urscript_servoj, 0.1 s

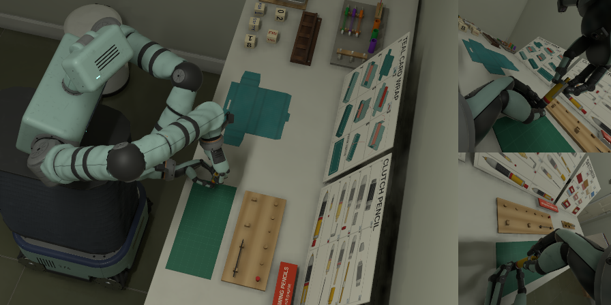R joints 146 45 -113 97 -108 103 -94, 558 -93 107, -17 6 -98, 63 -76 -16, 10, tips 13 27 105, 18 50 106, 3 50 106. L joints 126 8 -110 103 97 -147 -76, 542 -88 45, 89 -43 -18, -43 -90 0, 10, tips 12 -28 104, 17 -50 105, 3 -51 104. Torso joints 93. Base. Camera 791 -1051 1777, -11 52 -84, 97 24 2
servoj([2.5467, 0.7850, -1.9686, 1.6916, -1.8786, 1.8060, -1.6359]) # right
rq_move(224) # right
set_thumb([0.013, 0.027, 0.105]) # right
set_index([0.018, 0.050, 0.106]) # right
set_middle([0.003, 0.050, 0.106]) # right
servoj([2.2071, 0.1388, -1.9241, 1.8020, 1.6996, -2.5728, -1.3327]) # left
rq_move(224) # left
set_thumb([0.012, -0.028, 0.104]) # left
set_index([0.017, -0.050, 0.105]) # left
set_middle([0.003, -0.051, 0.104]) # left
set_torso([0.093])
set_base([0.000, 0.000, 0.0000])

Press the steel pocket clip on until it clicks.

servoj([2.5423, 0.7837, -1.9672, 1.6969, -1.8800, 1.8027, -1.6269]) # right
rq_move(255) # right
set_thumb([0.012, 0.032, 0.104]) # right
set_index([0.018, 0.048, 0.105]) # right
set_middle([0.003, 0.047, 0.105]) # right
rq_move(255) # left
set_thumb([0.015, -0.050, 0.095]) # left
set_index([0.017, -0.035, 0.099]) # left
set_middle([0.004, -0.043, 0.101]) # left
set_base([0.000, 0.000, -0.0002])
